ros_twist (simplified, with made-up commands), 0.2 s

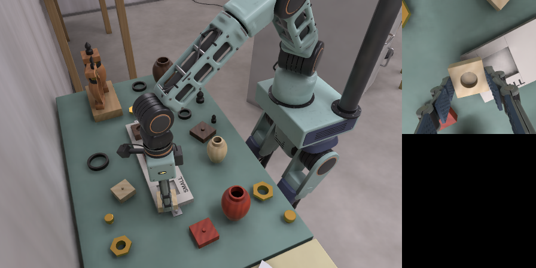R 531 178 978, -1 1 -100, -22 -98 0, 51. Base. Camera 633 652 1673, -28 -65 -70, -92 40 0

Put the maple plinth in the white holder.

twist: {linear: {x: -0.053, y: -0.098, z: 0.008}, angular: {x: 0.03, y: -0.02, z: 0.61}}
gripper: {position: 0.039}
cmd_vel: {linear: {x: 0.000, y: 0.000}, angular: {z: 0.00}}
